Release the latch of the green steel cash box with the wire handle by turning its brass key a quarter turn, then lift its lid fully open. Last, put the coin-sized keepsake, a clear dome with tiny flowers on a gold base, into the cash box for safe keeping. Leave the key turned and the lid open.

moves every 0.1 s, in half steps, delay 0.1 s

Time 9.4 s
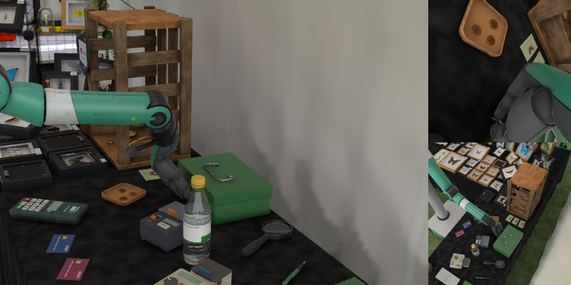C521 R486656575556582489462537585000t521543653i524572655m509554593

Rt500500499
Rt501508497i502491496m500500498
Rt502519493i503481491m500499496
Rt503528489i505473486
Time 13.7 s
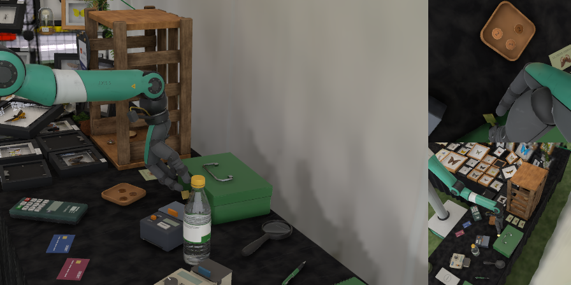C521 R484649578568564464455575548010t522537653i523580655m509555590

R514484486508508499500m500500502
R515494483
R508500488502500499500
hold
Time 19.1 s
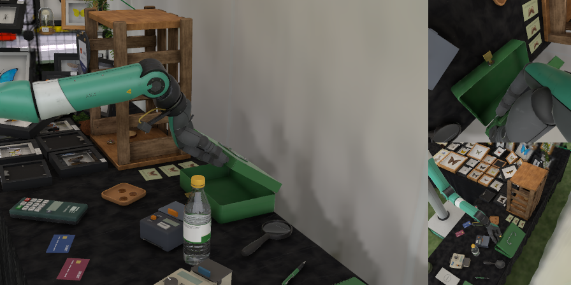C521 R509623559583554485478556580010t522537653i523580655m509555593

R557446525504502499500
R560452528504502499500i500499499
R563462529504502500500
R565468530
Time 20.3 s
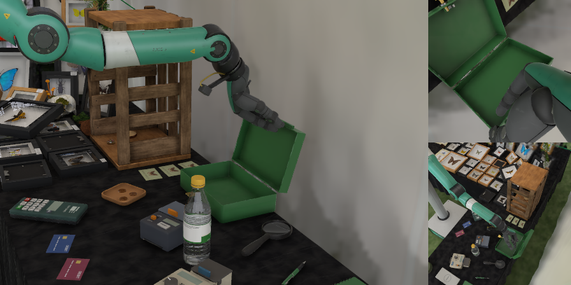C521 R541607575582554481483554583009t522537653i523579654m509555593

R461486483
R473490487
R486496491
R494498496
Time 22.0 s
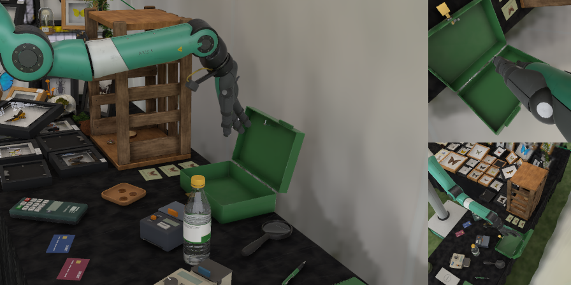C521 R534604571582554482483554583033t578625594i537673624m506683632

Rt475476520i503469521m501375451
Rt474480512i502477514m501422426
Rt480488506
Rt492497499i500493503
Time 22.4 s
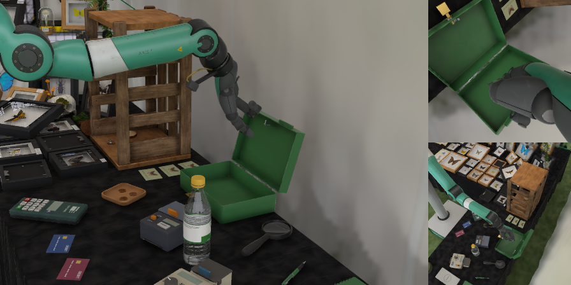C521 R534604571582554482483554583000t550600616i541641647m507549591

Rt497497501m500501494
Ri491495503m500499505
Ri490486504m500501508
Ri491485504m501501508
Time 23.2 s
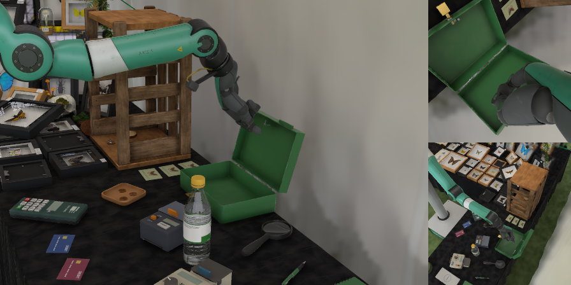C521 R534604571582554482483554583000t544596617i530618655m508551596

Rm499504509
Rm500504509
Rm500505509
Rm500505509
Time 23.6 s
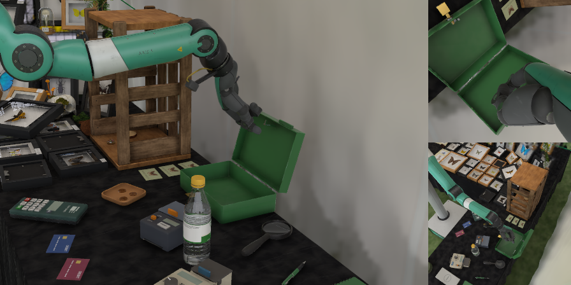C521 R534604571582554482483554583000t544596617i530617655m507555607

Rm500506509
Rm500507508
Rm500507508
R489502500503502501500m500508508
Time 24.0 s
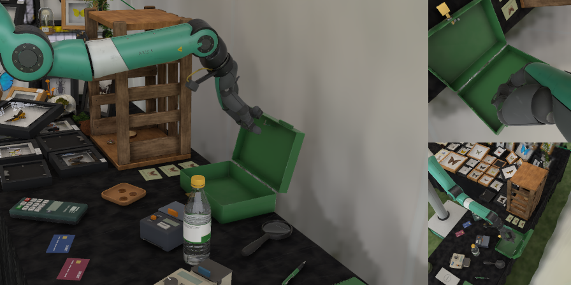C521 R534604571582554482483554583000t544596617i530617655m507563618

R475504501503502503500m500508508
R457506504504502505500m500509507
R444508505507502506500m500509507
R428512507507504508500m500510507
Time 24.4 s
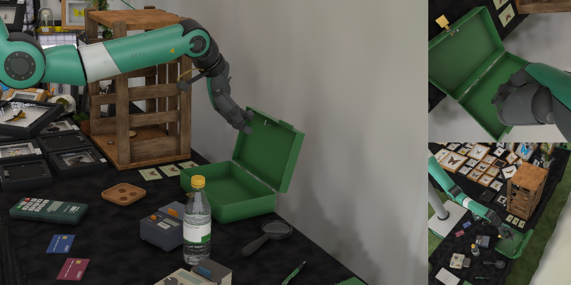C521 R527605572580557482483551585000t544596617i530617655m507573628

R413514508510504509500m499510506
R403516510511504511500m499511506
R401518510511506513500m500511505
R400518513511506513500m500512505
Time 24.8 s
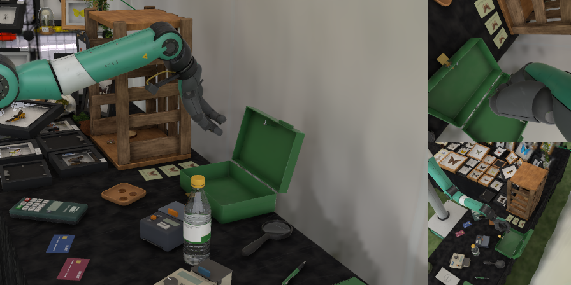C521 R507608574575564484482543589000t545595617i530617655m506586637

R398518514512506515500m500512504
R400518517512506515500m500511504
R401520517512506515500m500509503
R400520519514506514500m500506503
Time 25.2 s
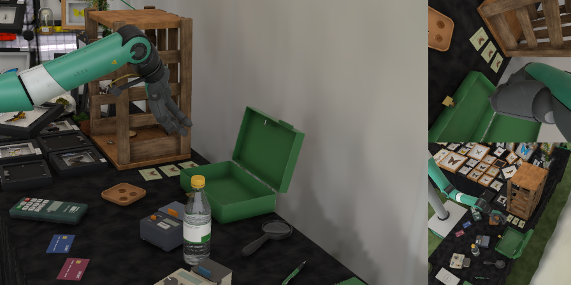C521 R485612577568573488482533593000t544595617i530617655m506601642

R402520523514508514500m500505503
R402522525515508516500m500504503
R403522527515506516500m500504503
R406522530515508516500m500504503
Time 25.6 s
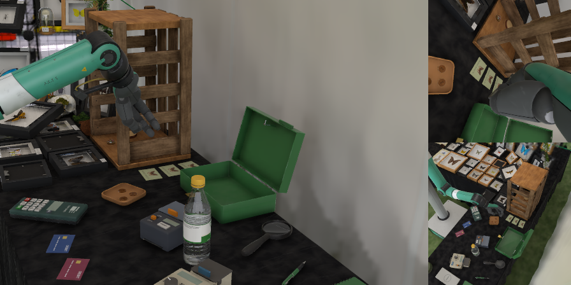C521 R463617582559581492484520597000t544596617i530617655m506607646

R408524534515508518500m500504503
R410524539515508518500m500504502
R412524543517510517500m500504502
R416526548518510519500m500504502
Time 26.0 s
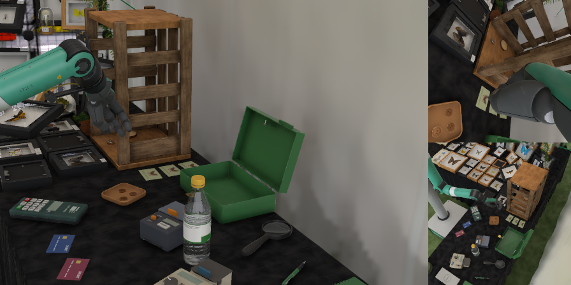C521 R442623590548588498489508599000t544595617i530617655m506613650

R420526553518510519500m500504502
R425528561521512520500m500504502
R432530567521512522500m500504502
R441530574521512522500m500504502
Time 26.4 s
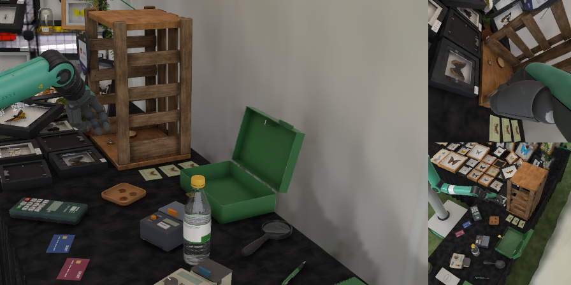C521 R424629603535593507499493600001t544596617i530617655m506618652

R449530580521514522500m500504502
R460530586521514522500m500504501
R471530591521514520500
R484530596521514520500
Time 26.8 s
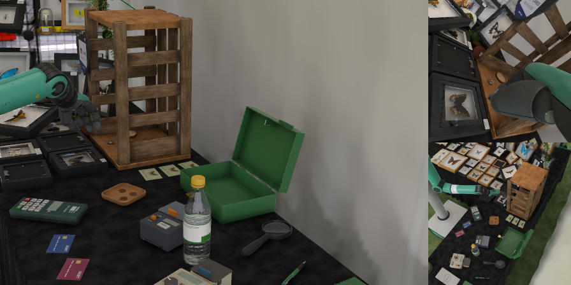C521 R413636621521596518512479597004t544595617i530617655m506623654

R493530599521514520500
R504526599521516520500
R510524599520516518500
R520524595519514516500
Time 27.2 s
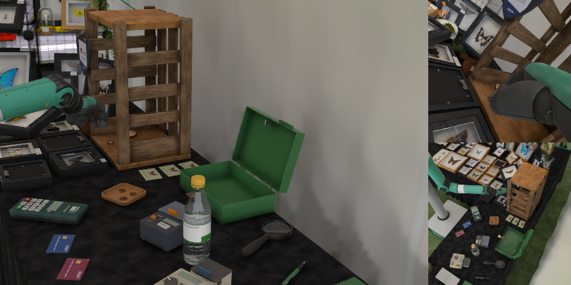C521 R411642643509595530527469591004t544596617i530617655m506624654

R524522589517512515500
R525516576513510512500
R522512562510510509500
R519508544508508505500
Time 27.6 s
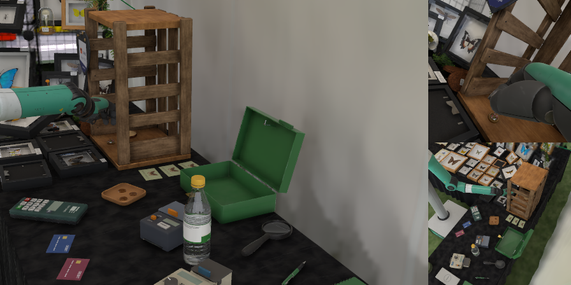C521 R415647662502592539539464585005t544595617i530617655m506624654

R515506528506504504500
R510502513
hold
hold
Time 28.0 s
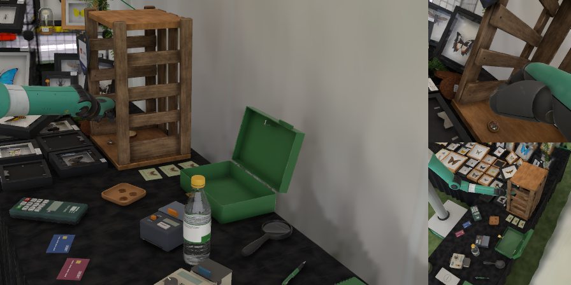C521 R417648667500591542542462582004t544596617i530617655m506624654

hold
R496514501
R493528503
R491538504
R489544504
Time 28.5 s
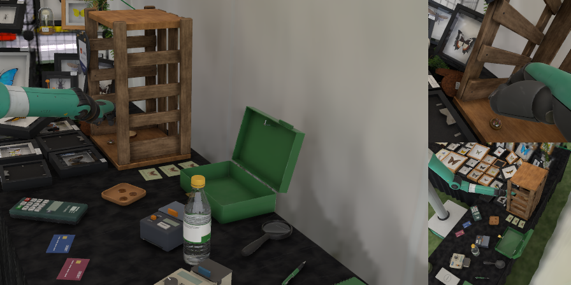C521 R416651667500591542542462582005t544595617i530617655m506624654

R491544504
R496540500
R501526491
R501512480
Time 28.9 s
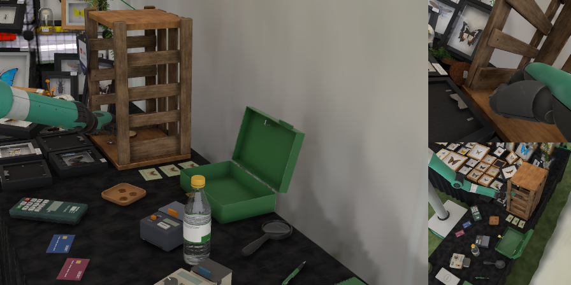C521 R415660668500591542542462582004t544596617i530617655m506624654

R503504473
R506502472
R510500470
R511498472
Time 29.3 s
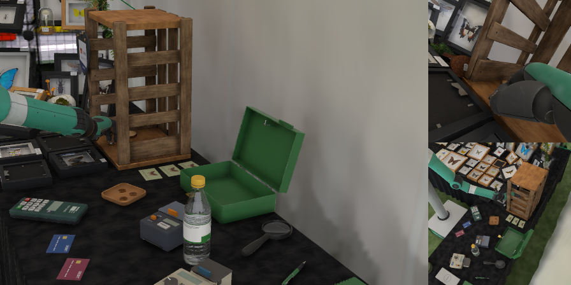C521 R415662663500591542542462582005t544595617i530617655m506624654

R508486482
R504474494500502500500
R505464507499506503500
R508460514498510507500
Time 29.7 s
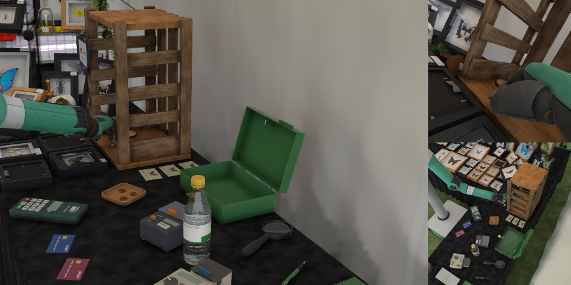C521 R417659659500591542542462582004t544596617i530617655m506624654

R512460521497516510500
R516462524498522511500
R516460526497526514500
R518458525498528516500
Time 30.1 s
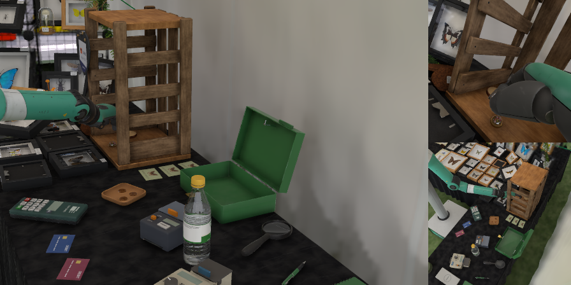C521 R420651663499591540554466577004t544595617i530617655m506624654

R518462525497528514500
R516468519498524511500
R511478513498516507500
R506484510500510504500
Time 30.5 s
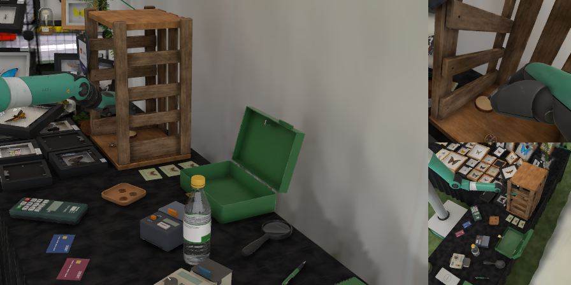C521 R423643668497592539572475565004t544596617i530617655m506624654

R503492507499506503500
hold
hold
hold
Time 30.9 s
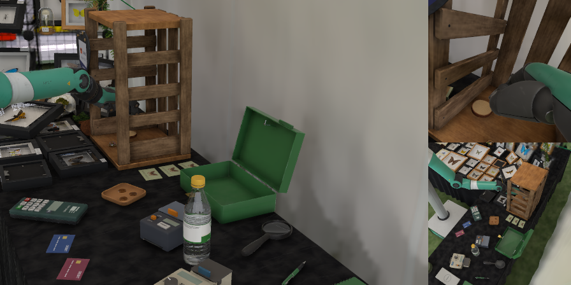C521 R424641669496592538575477562004t544595617i530617655m506624654

Rt501500500
Rt500496505i499501500m500496500
Rt497475524i497505500m499476494
Rt490436538i494510500m500445475
Rt482409530i493507499m502438448
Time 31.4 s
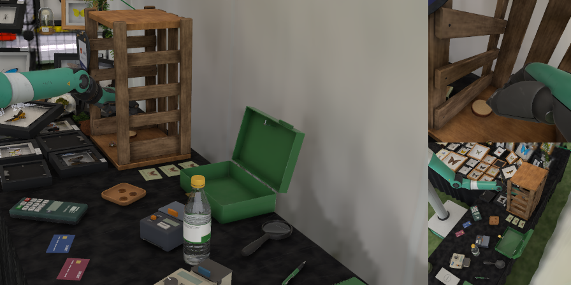C521 R424641669497592538575477562011t544582633i528620655m506608651

Rt484423513i495507498m503460450
Rt487452499m502485469
Rt491475494m501497490
Rt494487496m500498494
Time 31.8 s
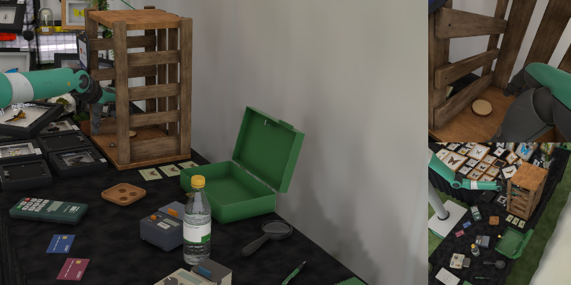C521 R424641669497592538575477562076t526496655i522629653m508555598

hold
Rt499502501i500495502
R492502501500502500500t499512501i499486502
R482504503498506501500t500517502i500482502
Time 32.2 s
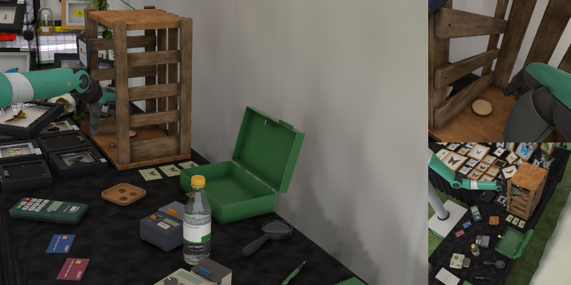C521 R424641669497592538575477562082t522488652i522627654m508554594

R470510505498512501500t500513500i500487500
R464516507499516503500t500510500i500490500
R469524503496520506500t500510499i500489494
R481528496495526510500t500511495i500488490
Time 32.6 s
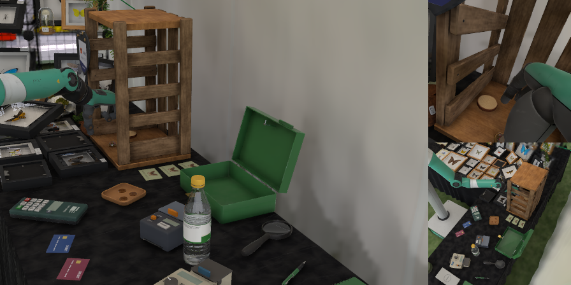C521 R417644670499593537581479554055t522506653i522608655m508554593

R503532490499526513500t501512488i502489483
R525534482499524515500t502511484i503490486
R536530477498520516500t502507486i503490491
R537524479499514515500t501508491i501497497
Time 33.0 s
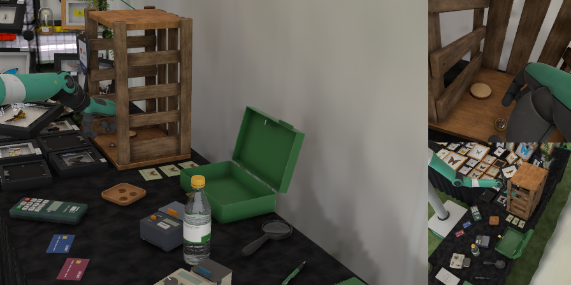C521 R419651667496593536592489538031t523521640i524591637m508554593

R528520485500510511500t500505495i500497499
R522512489500508506500t500503498i500498500
R513504495500504504500
R506502498t500502500
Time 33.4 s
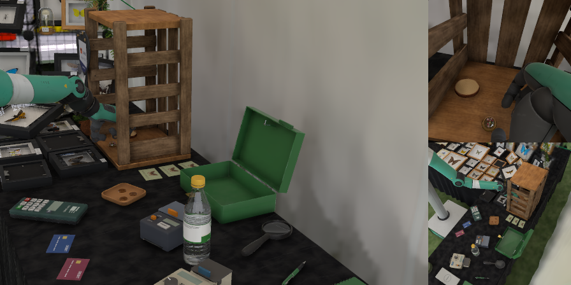C521 R425655664491592537595497531023t524527633i525587635m508554593

Ri500499499m500500499
Rt500501500i500499500
R500500500t500501500i500499500
R498506505500496500500
R497516514500492500500t500502500i500501500
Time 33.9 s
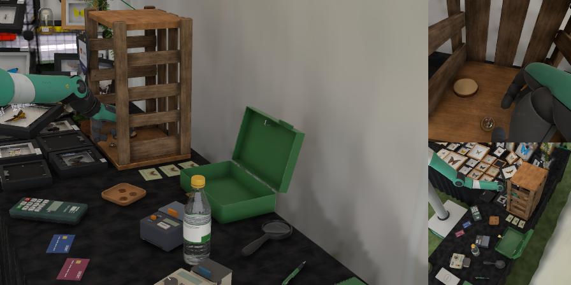C521 R425655664491593537595497531021t524529633i525586635m508554593

R498524518500492500500
R497528520500492500500
R498528516
R498522511i500499500
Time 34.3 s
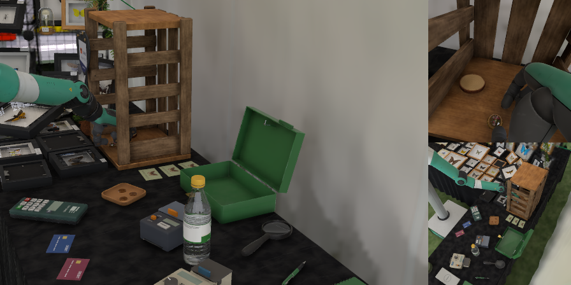C521 R425660668489593536593497537020t524530633i525586635m508554593

R496514506
hold
hold
Rt501499502
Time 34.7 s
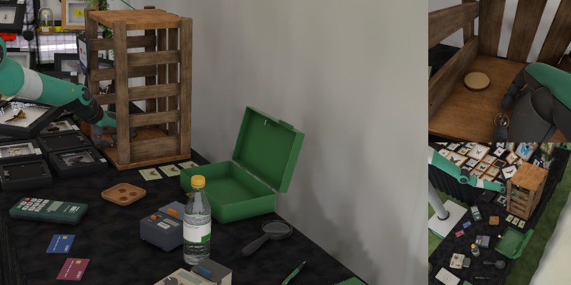C521 R424662670488593536593498538018t523531632i525586635m508554593

Ri500499500
Rt501503502i501495500
Rt501504501
Ri500495500
R499508496501500497500t500503501i500495500
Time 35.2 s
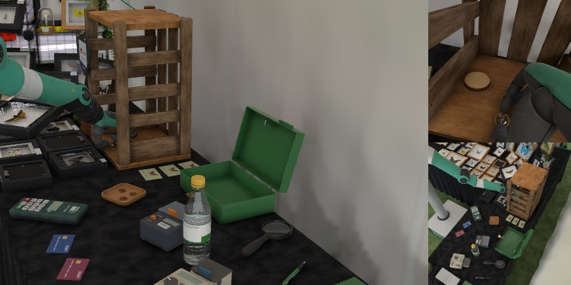C521 R424662670488593536593498538014t524533632i526581635m508554593

R500508496i500495500
Rt499502501i500495500
Rt499503501i501495500
Rt499500501i500499500
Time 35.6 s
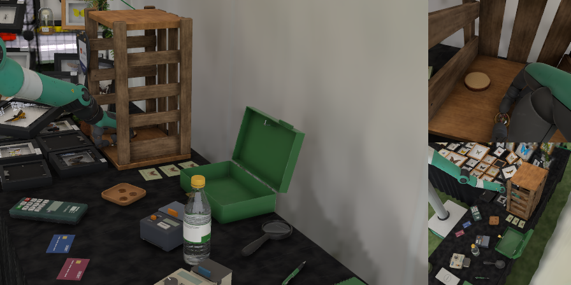C521 R424662670488592536593497538010t525535632i526576636m508554592

Rt499501500i500498498m500500498
Rt499502500i500498498m501500496
Rt499503500i500496499
Ri501496499m500500496
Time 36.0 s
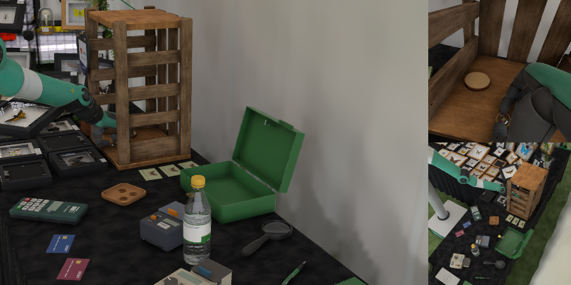C521 R424662670488592536593497538009t525536632i526576635m509554590

R500504496m500500496
R499496496m500500496
R499486496m500500496
R499476498t500502499i500497498m500500497
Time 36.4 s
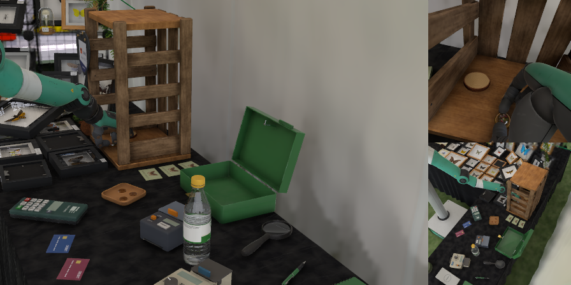C521 R424661669488593536593497538009t524536633i527576636m509554585

R500472500t500501499i500498499m500501498
R500476500m500501501
R500484500
Rm500500502
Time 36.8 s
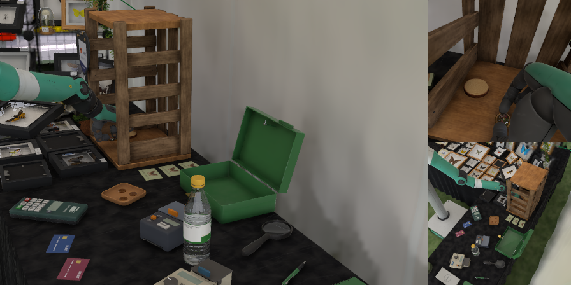C521 R424656669489593536593497538009t524536633i526576636m509555583

hold
R500500500
hold
R493496494500502500500
R483490483500506500500
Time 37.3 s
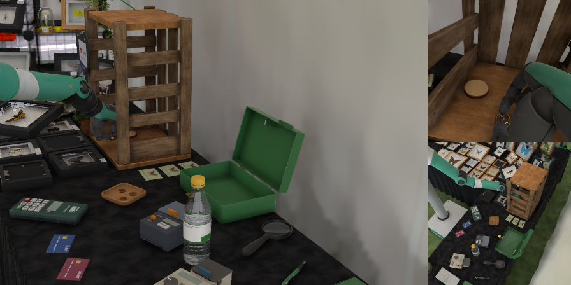C521 R424656669489593536593497537009t524536633i526576636m509555585

R469484471501508497500
R459476460503512497500
R450470444503518497500
R447462428505522496500t500502499i500497499
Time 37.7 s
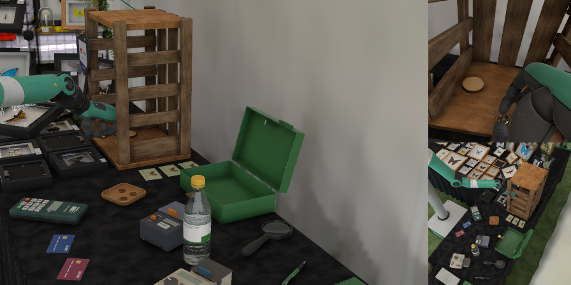C521 R417651662493592538595495530009t524536633i526576636m509555585

R455458417505526496500
R468456407505530496500t501504499i501495499m500500499
R488458404506532498500i501495498m500500498
R513464401504532500500m500500497
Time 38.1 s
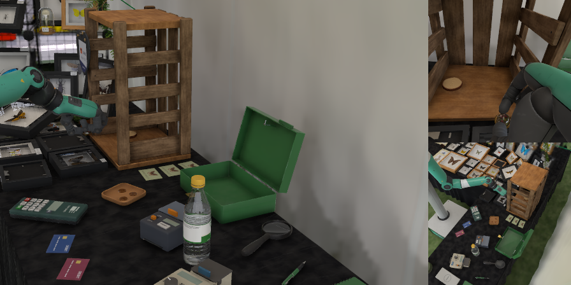C521 R409642643504590542599491509009t525536633i526576636m509555584

R538470404504530500500
R556476412504528500500
R572484421503526503500
R583490427503526503500
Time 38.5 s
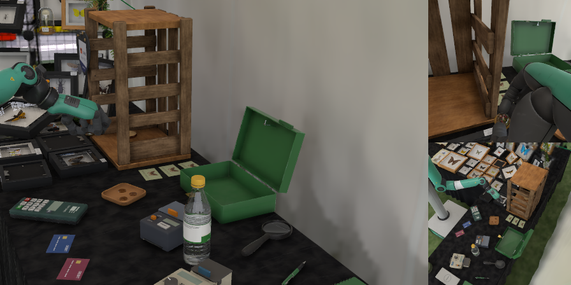C521 R418635623513589544599492487009t525536634i527576636m509555582

R589494436503524503500
R593500440503520503500
R597504445503518503500
R600506448503518503500
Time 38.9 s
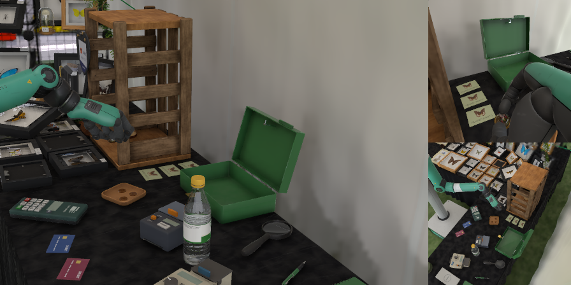C521 R438635609517588545596496471009t525536634i527576636m509555582

R602510452503518503500
R601512457503518503500
R602516458501516504500
R603518460501514504500
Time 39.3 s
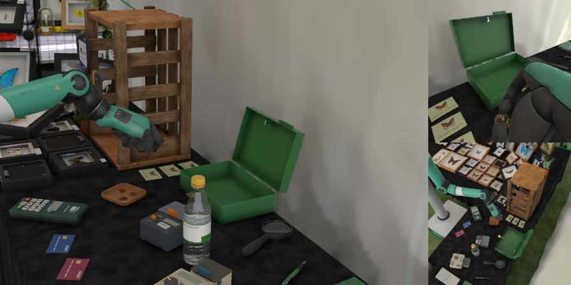C521 R460637599519587545591501460009t525536634i527576636m509555582

R603520460504514505500
R603522462503514503500
R604526464501514504500
R603528467501514504500
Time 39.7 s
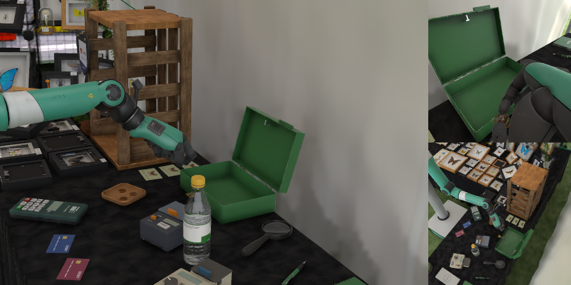C521 R482642591520587545587505451009t525536634i527576636m509555582

R603528467503512503500
R602530469504512505500
R586540473501510504500
R564550482501508502500
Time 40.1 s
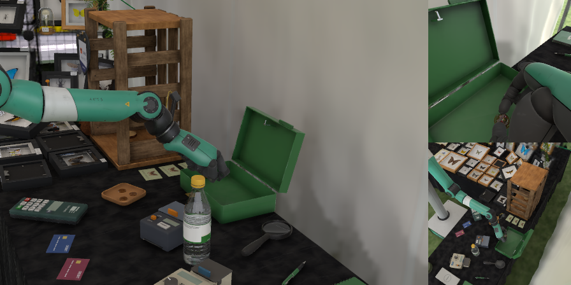C521 R505649584521586546582510444009t525536634i527576636m509555582

R534552489
R513546495
R502538499
R501526502
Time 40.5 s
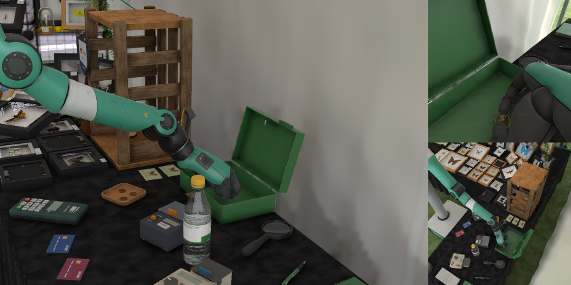C521 R511660582521586545581511442009t525536634i527576636m509555582

R498514501
Rt500504498i500497499
R500500500t500503499m500500501
Rm500500502
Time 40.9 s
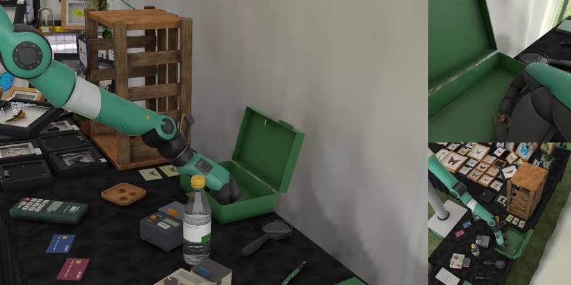C521 R511663582521586545581511442009t525536634i526576636m509555582

Rm500500503
Rm500500502
Rt500501499i500499499m500500499
Rt500499500i500501500
hold
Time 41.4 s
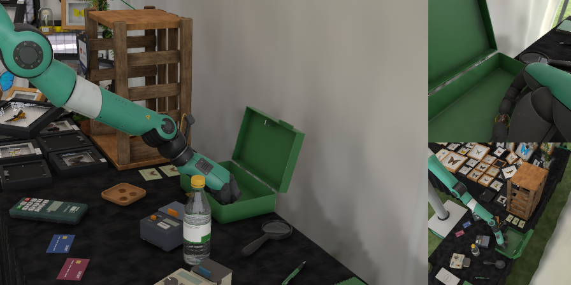C521 R511663582521587545581511442009t525536634i526576636m509555584

Rt500498500i500502500
Rt500497500i499504500m500500501
Rt500492501i499510499m500500505
Rt500494500i499510499m500500507
